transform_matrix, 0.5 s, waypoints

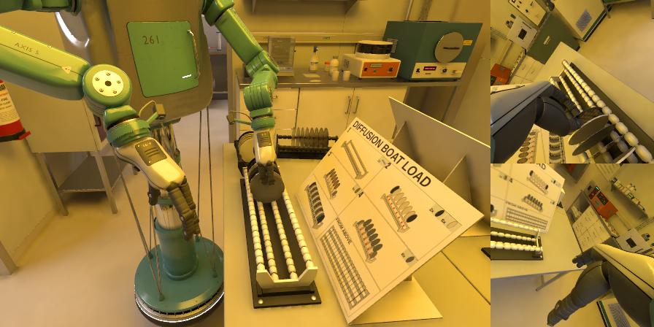R 487 -275 212, 0 0 -100, 100 0 0, 96, tips 15 -12 123, 21 106 124, 4 106 125. L 454 46 118, 1 21 -98, -73 67 14, 5, tips 15 -36 124, 22 -56 125, 4 -57 125. Base. Camera 818 -456 517, -57 65 -50, 75 66 1
right matrix: 0.000 1.000 0.000 0.487 1.000 0.000 0.000 -0.275 0.000 0.000 -1.000 0.212; gripper: 0.096; thumb: 0.015 -0.012 0.123; index: 0.021 0.106 0.124; middle: 0.004 0.106 0.125
left matrix: -0.685 -0.729 0.006 0.454 -0.712 0.670 0.211 0.046 -0.158 0.140 -0.978 0.118; gripper: 0.005; thumb: 0.015 -0.036 0.124; index: 0.022 -0.056 0.125; middle: 0.004 -0.057 0.125
base: 0.000 0.000 0.000

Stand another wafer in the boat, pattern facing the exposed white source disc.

right matrix: 0.000 1.000 0.000 0.487 1.000 0.000 0.000 -0.274 0.000 0.000 -1.000 0.212
left matrix: -0.685 -0.729 0.008 0.455 -0.711 0.671 0.210 0.046 -0.158 0.138 -0.978 0.148; gripper: 0.008; thumb: 0.015 -0.034 0.124; middle: 0.004 -0.056 0.125
